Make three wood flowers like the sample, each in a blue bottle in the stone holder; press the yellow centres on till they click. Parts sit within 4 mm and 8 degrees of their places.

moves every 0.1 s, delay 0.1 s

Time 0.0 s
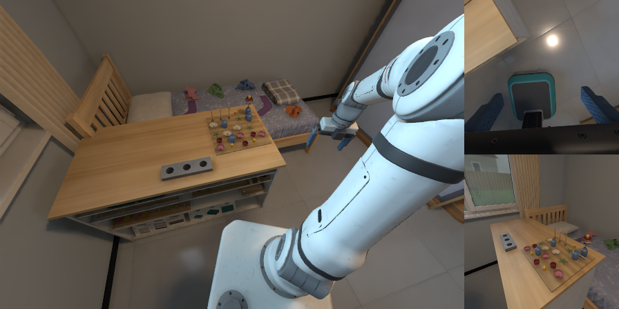C553 R594627350500600500598500480110e556520281

hold
B502500502
B509500509
B518500519
B526501531
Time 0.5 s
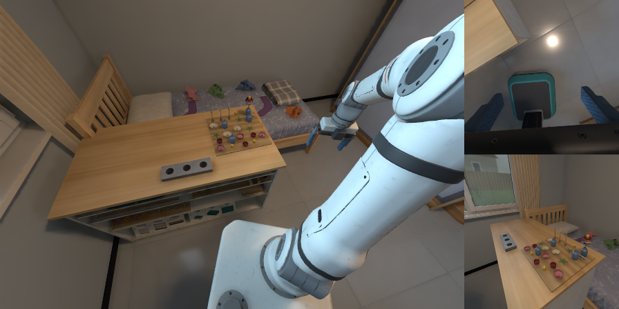C553 R594627350499600500598501480110e556520281

R499501502 B533501542
B539502552
B544503559
B547504565
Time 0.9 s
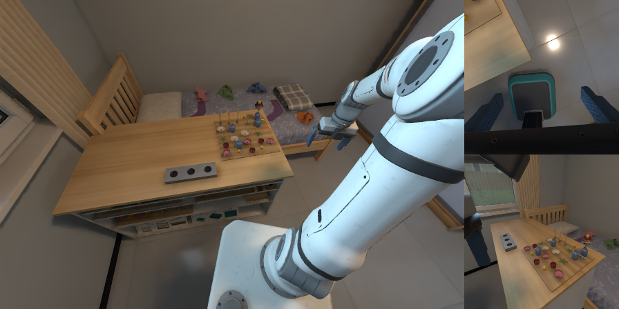C553 R594627350500600500598500480110e557520281

B549505568
B549506566
B545506560
B540507554
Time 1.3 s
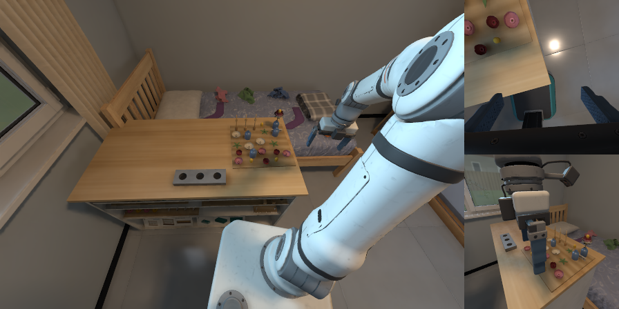C553 R594627350500600500598500480110e556520281

B534509539
B526511522
B517511511
R502498496 B508513497
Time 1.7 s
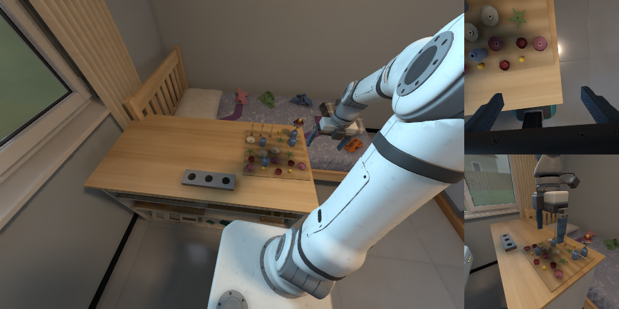C553 R594627350500600500598500480110e556520281

hold
hold
hold
hold
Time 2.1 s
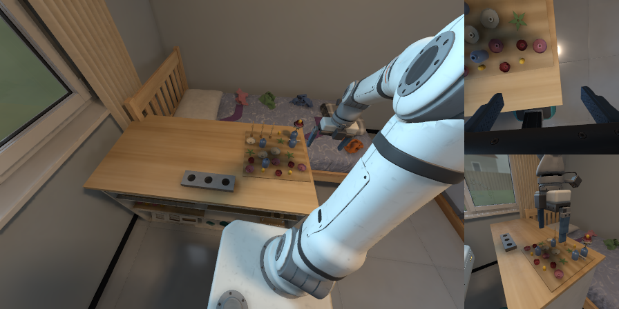C553 R594627350500600500598500480110e556520281

hold
R500500500
hold
hold
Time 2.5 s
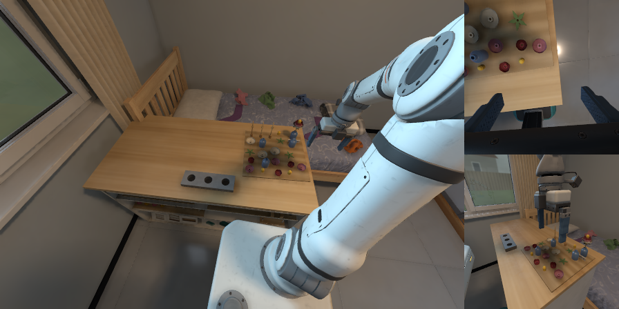C553 R594627350499600500598501480110e556520281

hold
R494492503 B500500500
R487484507500499500500
R475480513
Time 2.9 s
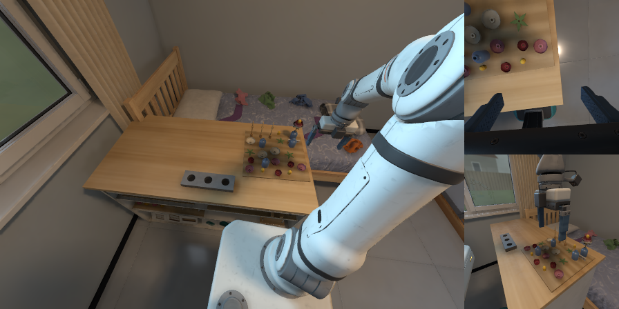C553 R591624352500600500598500481110e555519280

R466482517500498500500
R461485520500498500500
R460487521500498500500
R459491521500498500500
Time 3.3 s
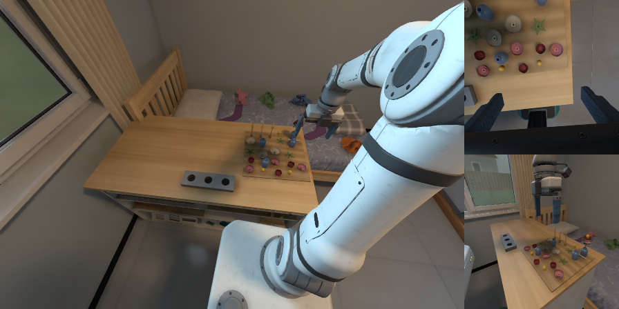C553 R576617360500600500599500483110e550519280

R460494521
R467500517500498500500
R477504512
R488504506
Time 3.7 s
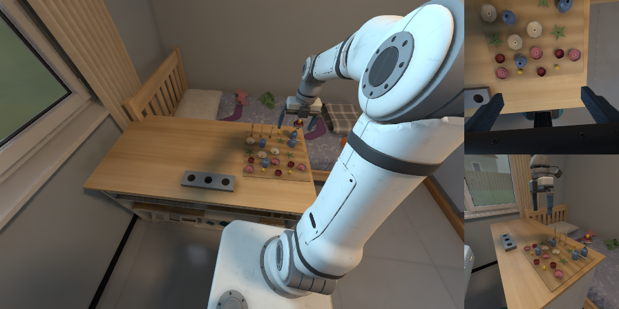C553 R562617367501600499599499486110e547520285

hold
hold
hold
hold
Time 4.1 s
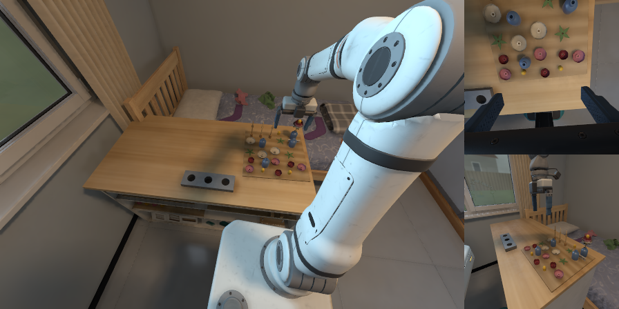C553 R561617368500600500599500486110e547520285

R496509501500500501460
R492520501500500500460
R489533502500499500460
R487541502500500500460
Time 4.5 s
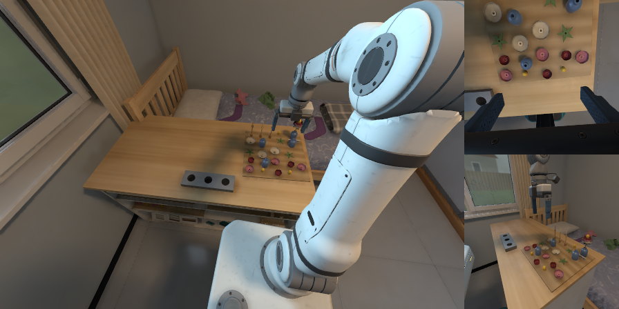C553 R558625369500600500599500486099e547521289

R487545502501500500460
R486546502501500500466
R486547501
R487547501
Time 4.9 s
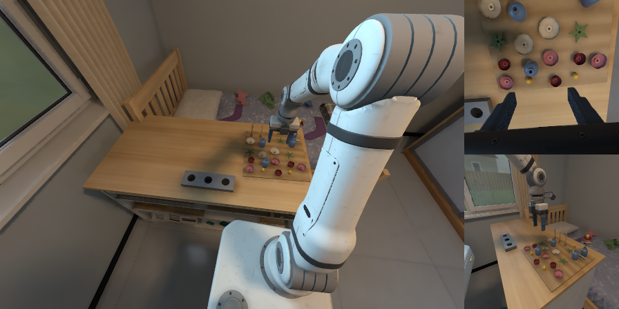C553 R553645370500600500599500486063e546526299

R487546501
R488544501
R490537501
R493528501
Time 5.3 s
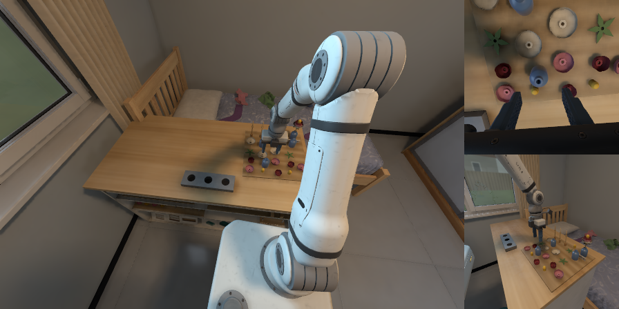C553 R548663370500600500599500486056e545533311

R497515500
hold
hold
hold
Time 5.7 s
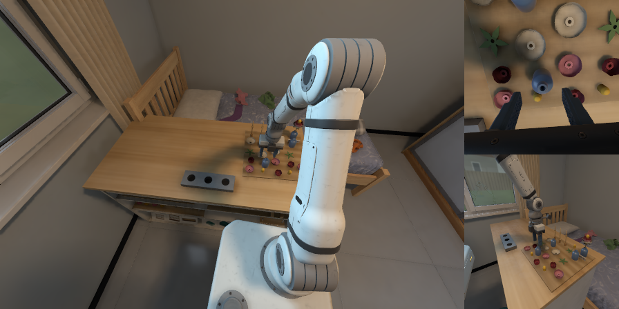C553 R547667370500600500599500486056e544535314

R500509500
R501518499
R501522499
R501521499
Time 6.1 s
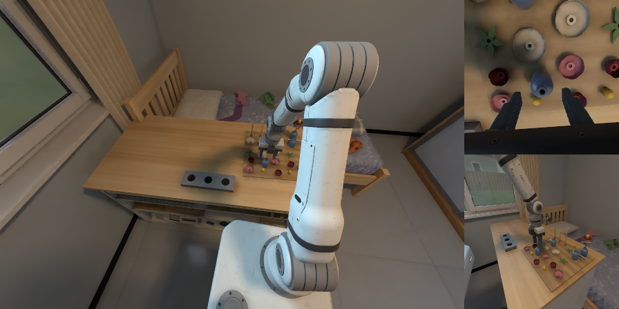C553 R547673370500600500599500486056e545538318

R500521499
R500520500500500500460
R500514500500500500460
R500507500500500500460
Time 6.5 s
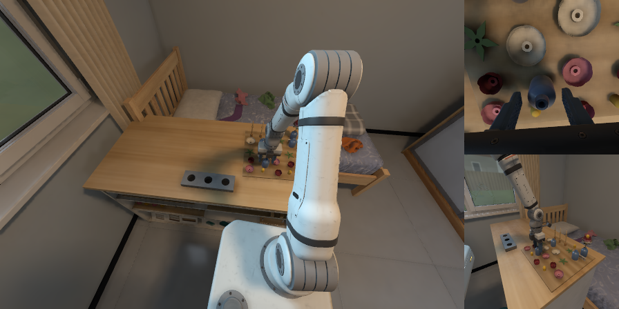C553 R547681370500600500599500486056e545542323

hold
R500500500500500500460
R500500500500500500461
hold
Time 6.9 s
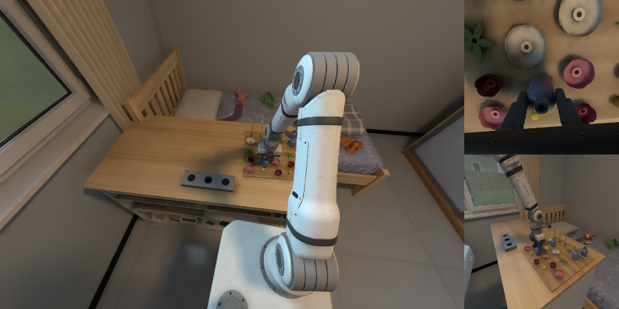C553 R547682370500600500599500486038e545543324

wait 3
R500486500
R497472499
R480469496
R462475493
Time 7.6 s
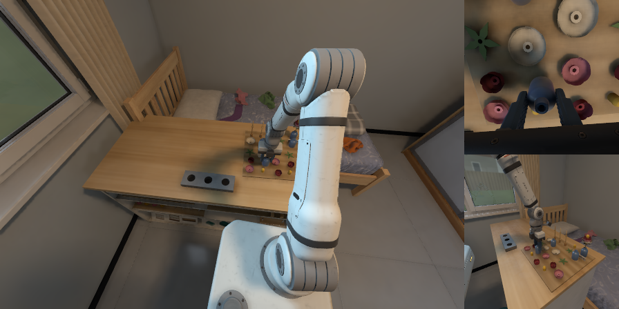C553 R547676370500600500599500486038e545539320

R450483493
R446489492
R445494490
R444496490
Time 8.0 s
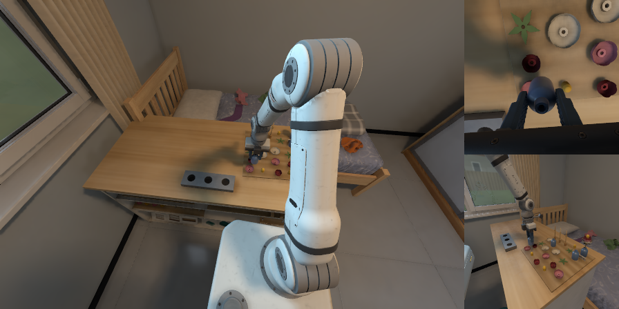C553 R525668367501600500599499486038e531534312

R444497491
R444498491
R444500491
R444500491
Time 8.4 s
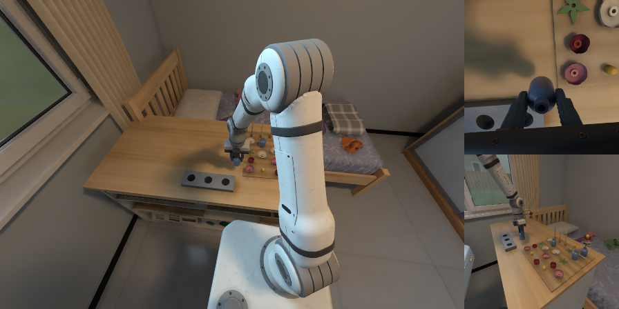C553 R501667363501600500599499486038e519535310

R444501491
R444502491
R444503491
R444503491
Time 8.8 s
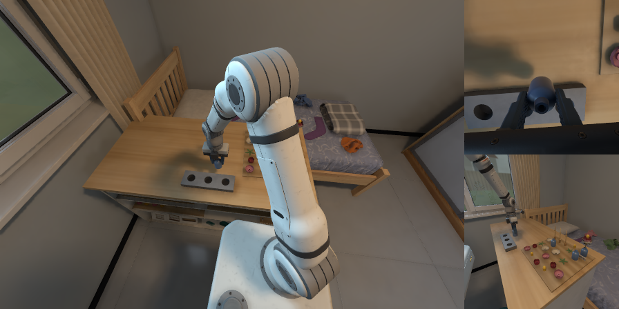C553 R478668360501600500599499486038e507539309

R445504491
R447506491
R456509492
R467510494
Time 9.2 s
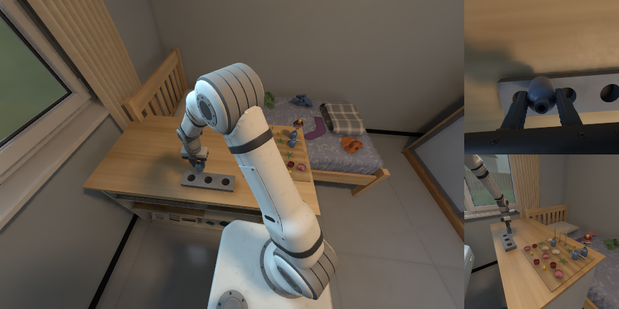C553 R455670356501600500599499486038e495545308

R482507497
hold
hold
hold
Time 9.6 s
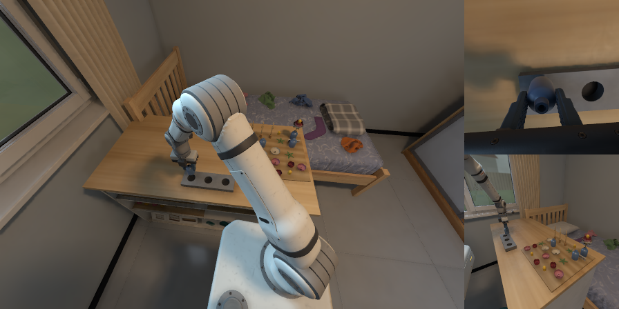C553 R448673355501600500599499486038e492547308

R501500495
R501501491
R501503488
R501504488
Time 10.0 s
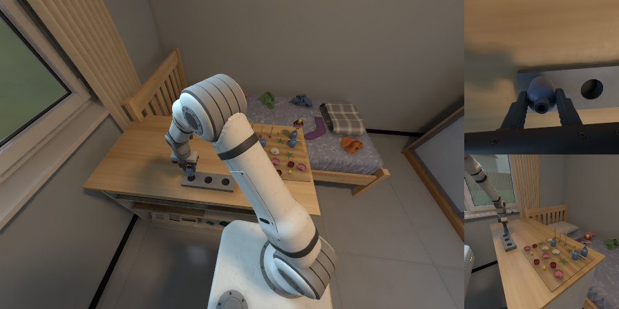C553 R448673353500600500599500486038e491547307

R500505490
R500506494
R500506497
R500505499
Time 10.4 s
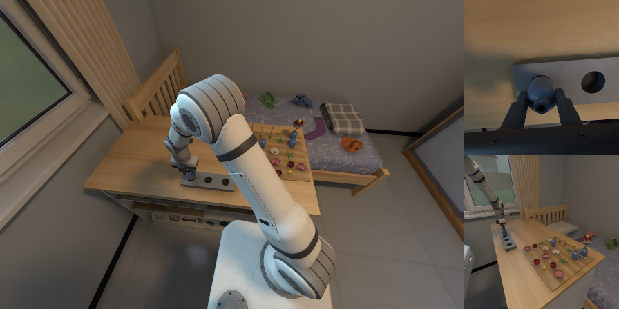C553 R449676349501600500599499486038e490547307

R500504500
R500505500
hold
hold
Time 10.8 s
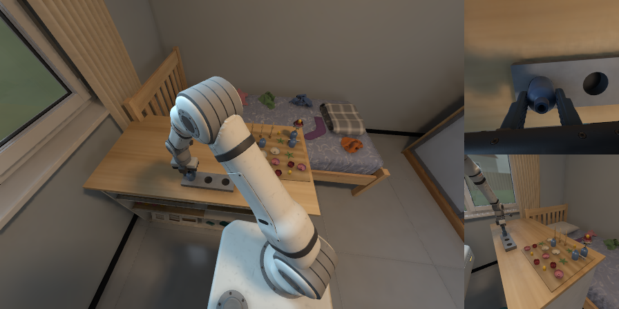C553 R448678349501600500599499486038e490548307

hold
hold
hold
R500507500
R501514500500500501511
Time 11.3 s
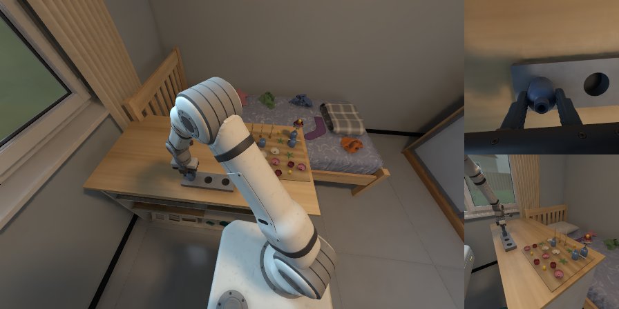C553 R448679350500600500599500486038e489549308

R500512500
R500504500
hold
hold
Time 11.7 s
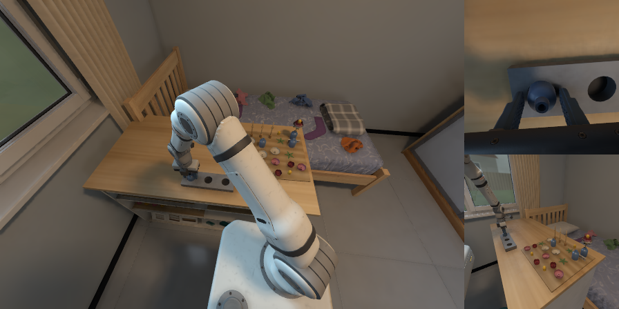C553 R448682350500600500599500486049e488550309

hold
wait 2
R500488500
R502475501500500500508
R513468507
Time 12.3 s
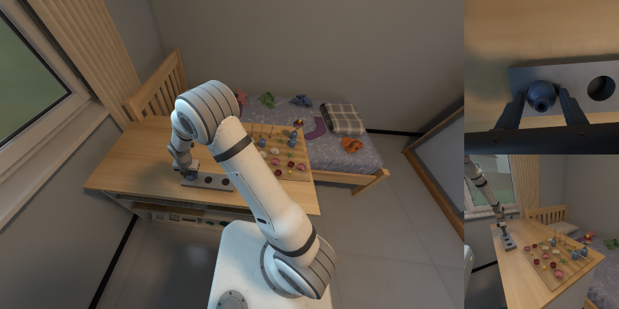C553 R449679349500600500599500486049e491547307

R525471515
R536479522
R543488525500500499500
R545493527
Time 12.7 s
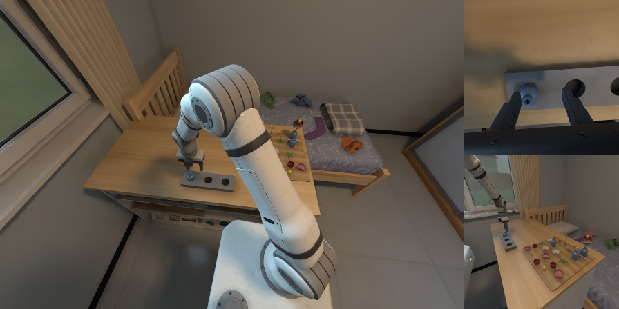C553 R460668356499600500599501486057e501541308

R546495527
R546495527
R545496527
R545497527
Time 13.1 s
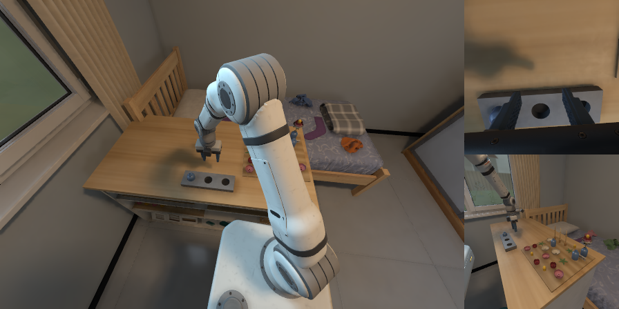C553 R480666367500600500599500486057e512540313

R546498527
R546499527
R546499527
R545499528
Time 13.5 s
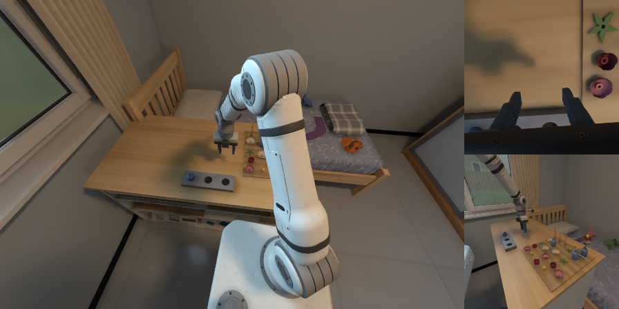C553 R500666378500600500599500486057e522541318

R546500527
R546501527
R545501527
R545501527
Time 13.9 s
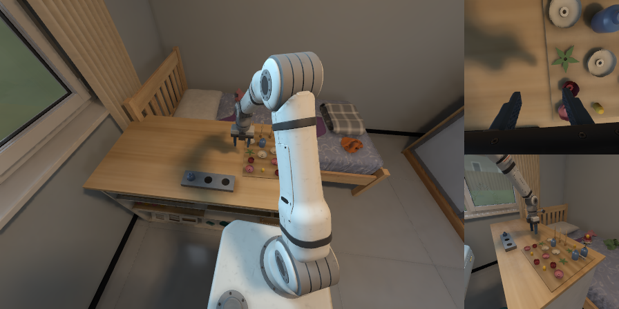C553 R519666390500600500599500486057e532544324

R546503526
R546504526
R544505525
R536507521
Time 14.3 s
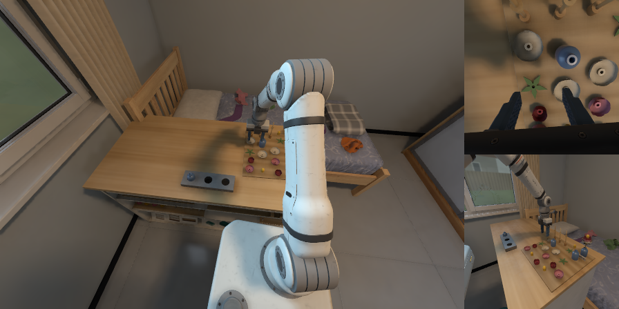C553 R536667399500600500599500486057e539548329

R526508516
R513506509
hold
hold
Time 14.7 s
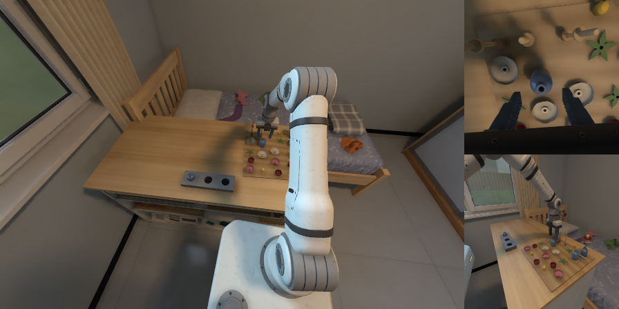C553 R548670406500600500599500486057e545554333

R500499499
hold
hold
R499511501
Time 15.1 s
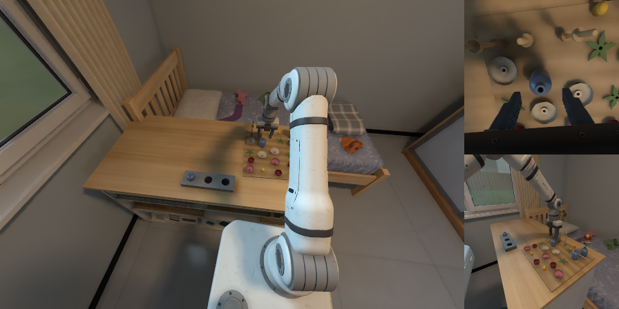C553 R548670406500600500599500486057e545554333

R499522502
R499528502
R499525501500500500460
R500517500500500500460
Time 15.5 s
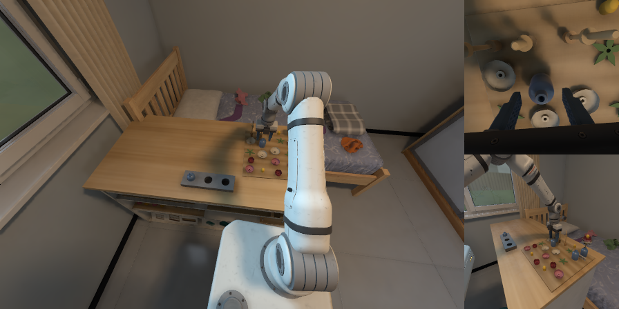C553 R548679407500600500599500486057e545560338

R500508500500500500460
R500502499500500500460
R500500499500500500460
hold
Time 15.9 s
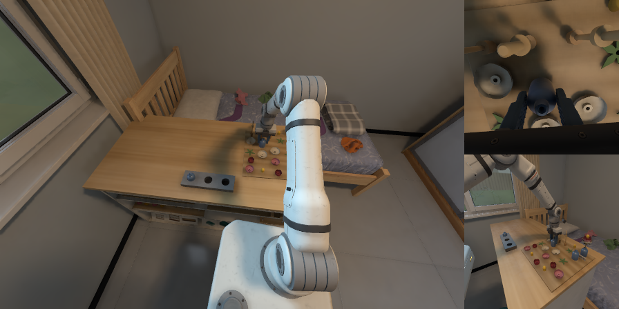C553 R548682407500600500599500486040e545561339

hold
R496489497
R491479493
R479475484
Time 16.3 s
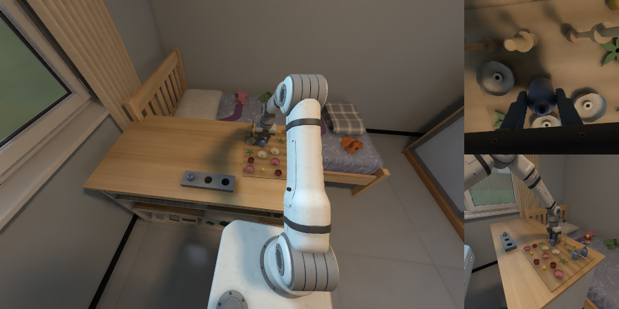C553 R546678406500600500599500486039e544558336

R467479475
R460483470
R459486469
R459488469
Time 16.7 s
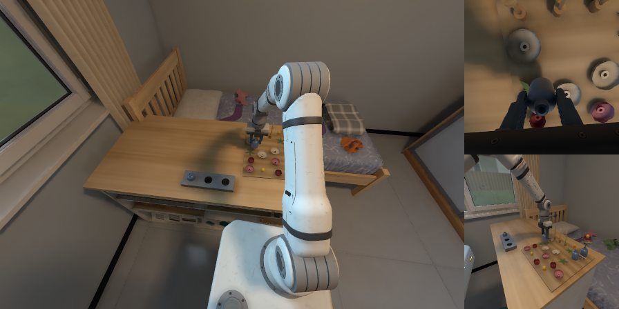C553 R531671394500600500599500486039e536547328

R459490469
R459492468
R459493468
R458494469
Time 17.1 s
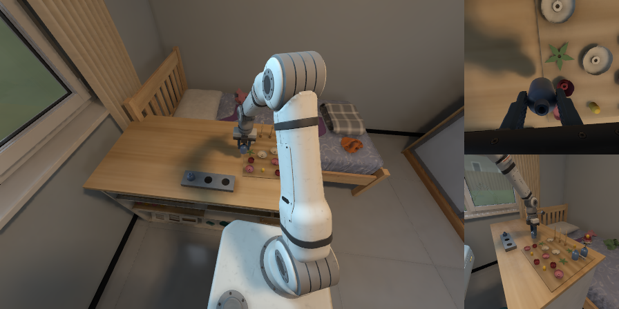C553 R513667381500600500599500486039e527541320

R458495468
R458496468
R458497468
R458499468
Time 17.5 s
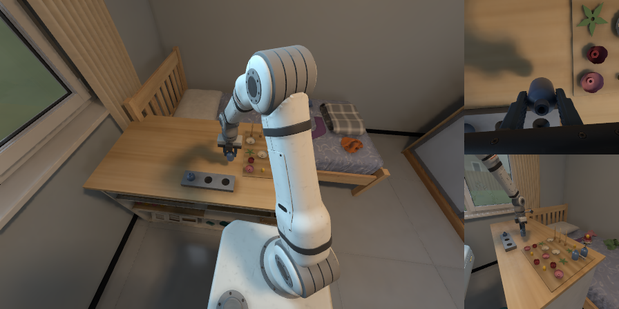C553 R495666368501600500599499486039e518537312

R458501468
R458505469
R461509471
R470515477
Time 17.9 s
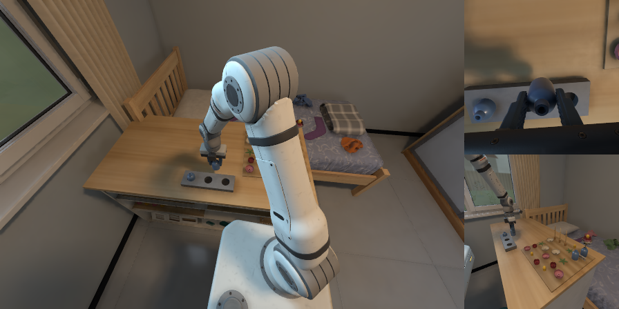C553 R477668355501600500599499486039e508537307

R481517485
R491511493
R497503498
hold
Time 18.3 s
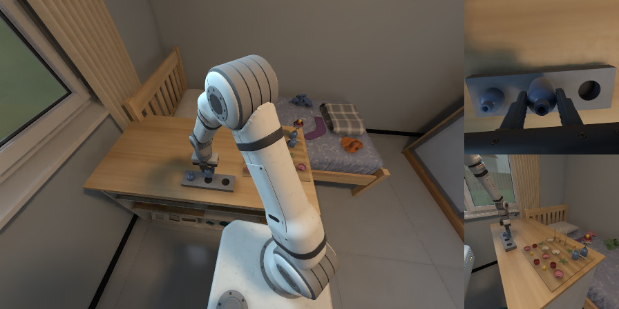C553 R472673351500600500599500486039e504539307

hold
R500501496
R499502492
R498504490
